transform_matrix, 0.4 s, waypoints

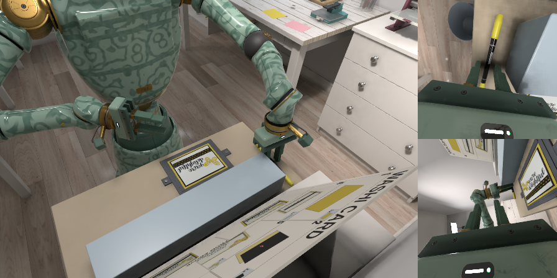R 457 -63 141, 72 70 0, -1 0 -100, 30. L 627 191 14, 8 0 -100, -8 -100 0, 30. Base. Camera 946 -218 616, -58 36 -73, 53 85 0
right matrix: 0.699 -0.005 0.715 0.457 -0.715 0.003 0.699 -0.063 -0.006 -1.000 -0.002 0.141; gripper: 0.030
left matrix: 0.994 -0.079 0.080 0.627 -0.079 -0.997 -0.004 0.191 0.080 -0.002 -0.997 0.014; gripper: 0.030
base: 0.000 0.000 0.000

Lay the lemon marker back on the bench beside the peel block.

right matrix: 0.699 -0.005 0.715 0.457 -0.715 0.003 0.699 -0.063 -0.005 -1.000 -0.001 0.141
left matrix: 0.993 -0.079 0.083 0.627 -0.079 -0.997 -0.005 0.191 0.083 -0.002 -0.997 0.087
